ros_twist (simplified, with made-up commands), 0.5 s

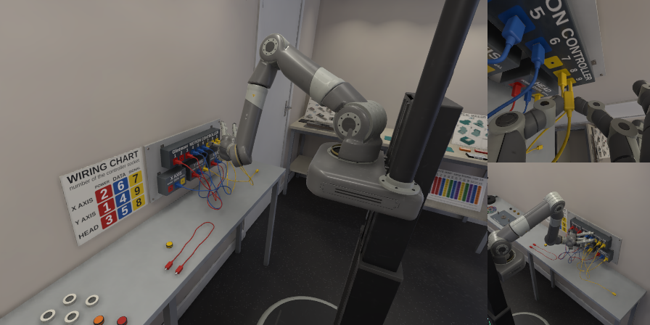R 639 -208 1083, 69 -70 -20, -12 -38 92, 8, tips 0 -17 174, 30 96 176, 0 14 178, -30 106 172. Base. Camera 68 831 1523, 36 -84 -41, -91 -42 6

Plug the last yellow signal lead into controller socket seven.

twist: {linear: {x: 0.055, y: 0.006, z: -0.039}, angular: {x: -0.12, y: -0.02, z: 0.17}}
gripper: {position: 0.000}
thumb: {thumb_x: 0.000, thumb_y: 0.000, thumb_z: 0.000}
index: {index_x: 0.000, index_y: 0.000, index_z: 0.000}
middle: {middle_x: 0.000, middle_y: 0.000, middle_z: 0.000}
ring: {ring_x: 0.000, ring_y: 0.000, ring_z: 0.000}
cmd_vel: {linear: {x: 0.000, y: 0.000}, angular: {z: 0.000}}
